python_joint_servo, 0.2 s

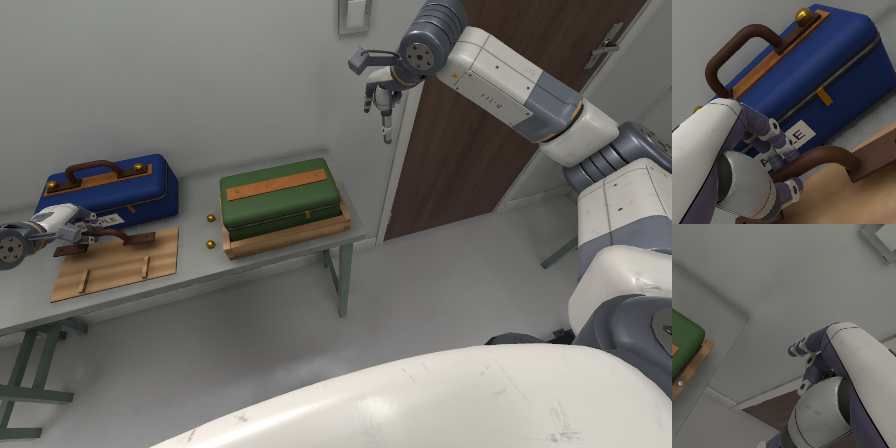R joints 70 54 -56 106 -123 84 -136, 598 -265 284, 0 0 -100, 100 0 0, 72, tips 15 -12 123, 16 105 124, 6 44 74, -10 40 66, -22 39 60. L joints 30 55 -31 83 51 -41 11, 648 425 87, 22 -1 -98, -97 7 -22, 11, tips 15 -34 124, 24 -59 125, 6 -60 125, -10 -41 57, -21 -40 52. Torso joints 730. Base. Camera 120 -21 632, 56 -18 -81, -30 -95 0
right.servo_j([1.230, 0.934, -0.972, 1.847, -2.150, 1.475, -2.370])
right.gripper.move(0.072)
right.move_thumb(0.015, -0.012, 0.123)
right.move_index(0.016, 0.105, 0.124)
right.move_middle(0.006, 0.044, 0.074)
right.move_ring(-0.010, 0.040, 0.066)
right.move_little(-0.022, 0.039, 0.060)
left.servo_j([0.525, 0.953, -0.538, 1.455, 0.885, -0.722, 0.199])
left.gripper.move(0.011)
left.move_thumb(0.015, -0.034, 0.124)
left.move_index(0.024, -0.059, 0.125)
left.move_middle(0.006, -0.060, 0.125)
left.move_ring(-0.010, -0.041, 0.057)
left.move_little(-0.021, -0.040, 0.052)
torso.move(0.730)
base.move(0.000, 0.000, 0.000)

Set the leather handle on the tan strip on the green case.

right.servo_j([1.229, 0.935, -0.972, 1.846, -2.150, 1.474, -2.370])
right.move_index(0.016, 0.106, 0.124)
right.move_little(-0.021, 0.039, 0.059)
left.servo_j([0.550, 0.938, -0.528, 1.582, 0.781, -0.847, 0.336])
left.gripper.move(0.000)
left.move_thumb(0.017, -0.050, 0.119)
left.move_index(0.022, -0.051, 0.122)
left.move_middle(0.006, -0.053, 0.121)
left.move_little(-0.021, -0.041, 0.051)
